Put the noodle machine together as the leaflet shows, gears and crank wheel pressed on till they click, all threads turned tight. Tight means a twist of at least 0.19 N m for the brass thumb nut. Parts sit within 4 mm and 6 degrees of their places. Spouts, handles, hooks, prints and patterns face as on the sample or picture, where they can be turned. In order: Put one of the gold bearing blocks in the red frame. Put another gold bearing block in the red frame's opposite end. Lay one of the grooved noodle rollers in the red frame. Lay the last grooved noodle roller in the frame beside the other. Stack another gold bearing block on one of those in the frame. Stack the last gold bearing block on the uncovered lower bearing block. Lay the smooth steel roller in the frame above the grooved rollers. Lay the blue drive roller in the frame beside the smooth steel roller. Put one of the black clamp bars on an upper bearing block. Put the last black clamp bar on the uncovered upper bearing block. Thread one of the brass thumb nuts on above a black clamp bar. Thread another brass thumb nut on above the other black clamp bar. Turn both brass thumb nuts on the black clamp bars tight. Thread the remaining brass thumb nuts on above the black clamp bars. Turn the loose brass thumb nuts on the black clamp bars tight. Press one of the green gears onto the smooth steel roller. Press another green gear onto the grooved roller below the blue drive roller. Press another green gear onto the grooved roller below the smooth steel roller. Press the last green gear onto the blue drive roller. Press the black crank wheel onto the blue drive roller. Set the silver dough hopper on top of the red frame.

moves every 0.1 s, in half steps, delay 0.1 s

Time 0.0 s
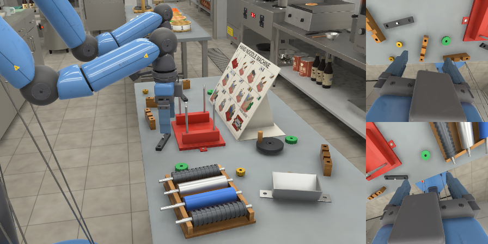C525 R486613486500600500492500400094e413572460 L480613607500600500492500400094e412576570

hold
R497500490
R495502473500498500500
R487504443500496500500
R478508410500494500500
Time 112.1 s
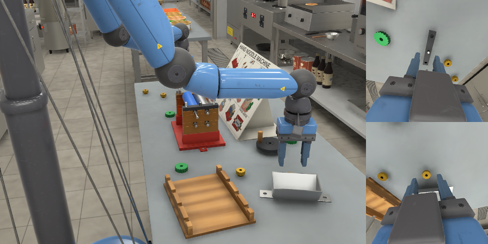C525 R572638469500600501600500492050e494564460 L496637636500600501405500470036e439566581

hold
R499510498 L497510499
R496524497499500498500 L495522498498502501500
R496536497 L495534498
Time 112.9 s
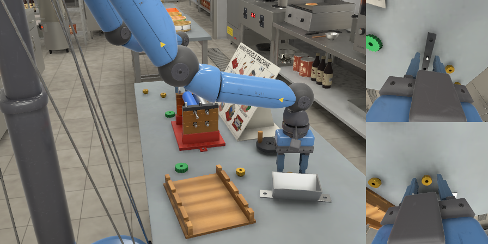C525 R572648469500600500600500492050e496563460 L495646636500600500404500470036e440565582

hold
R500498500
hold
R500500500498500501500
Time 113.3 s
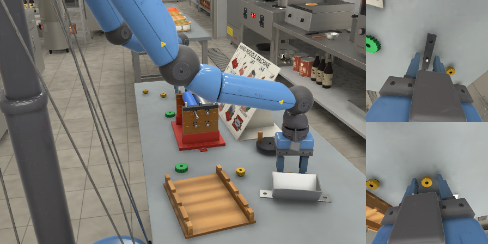C525 R572649468500600500600500492050e497563460 L495647636500600500404500470036e441565582

R500500500
R500500500500500500460 L500500500500500500464
R500500500500500500460
R500498500500500500460
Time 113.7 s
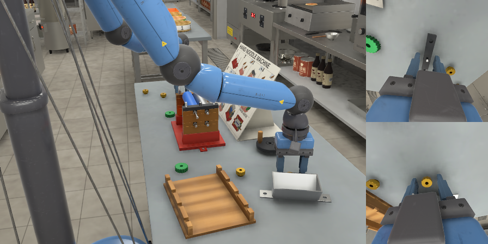C525 R572649468500600500600500492050e497562461 L495648636500600500404500470036e441565582

R500498500500500500460
R500500500500500500470
R500500500
hold
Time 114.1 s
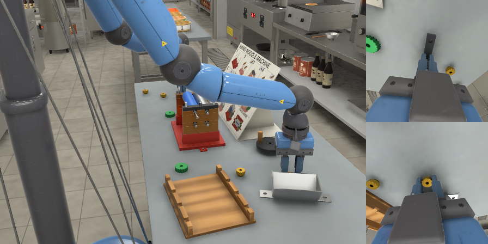C525 R572649469500600499600500492026e497562461 L495647636500600500404500470007e441565582

hold
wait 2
R500488500 L500488500
R499476503 L501474497500498500500
R501466522500496500500 L511458483500490500500
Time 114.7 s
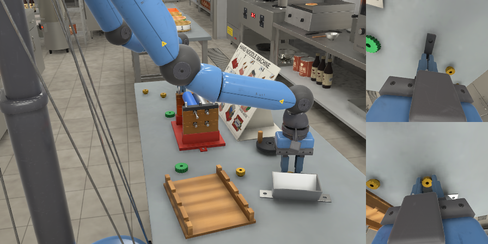C525 R572648469500600499600500492026e497563461 L495647636500600500404500470006e440565582

R499460544499488498500 L521448463500480500500
R490450553499472498500 L536452441500466500500
R481444552498458501500 L547462424498456501500
R475450541500454500500 L547468424498456501500
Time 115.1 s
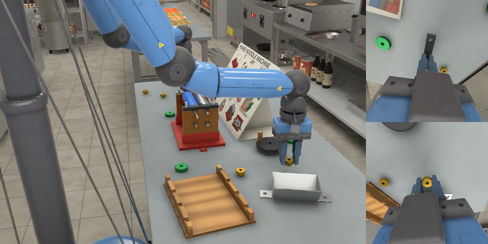C525 R571639477501600499600499503026e493564463 L500637628500600500410500456006e439567577

R474464532501456502500 L541472434500462500500
R483484527502468504500 L529480452500474500500
R495500523501484502500 L516488471499484498500
R499504514500494500500 L508494486499492498500
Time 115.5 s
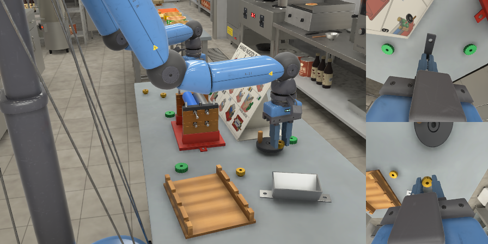C525 R566632484500600499594500533026e489566465 L509631614499600500426500433006e441567572

R498500505502498499500
hold
hold
hold
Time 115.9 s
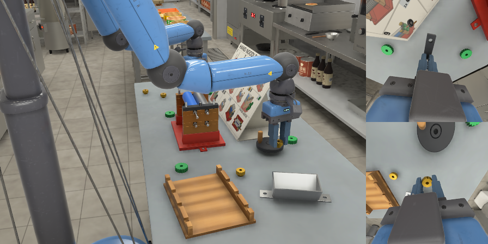C525 R566632486501600500593500536026e489566465 L510630612500600500428500430006e441568572

B494504500
B484510499
B472517499
R490492503 B464523499
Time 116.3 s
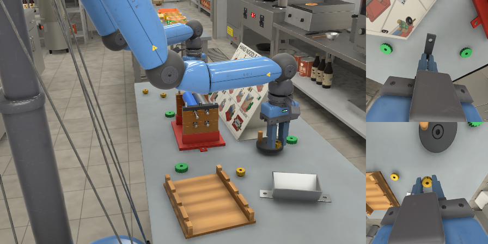C525 R564633487500600500593500536026e485566466 L508631613499600500428500430006e438568572

R488490502499500498500 B459526499
B459526499
L498500501 B463524499
B470519498
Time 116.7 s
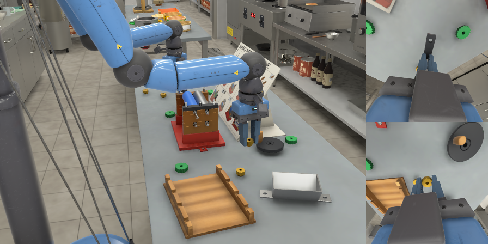C525 R542632490501600500593499536026e466566469 L486630616500600500428500431006e418568576

B480512499
B491505500
hold
hold
